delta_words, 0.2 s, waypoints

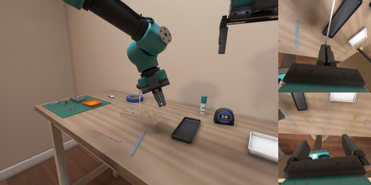R 227 -18 296, 0 100 0, 89 0 -45, 94. L 76 150 466, 35 92 -17, 92 -37 -9, 3. Camera 280, 0 24 97, 100 1 0

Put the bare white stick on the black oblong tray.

R right 0 L right 28 down 15 near 4 tipaway 7 cw 6 tipleft 1 close 2
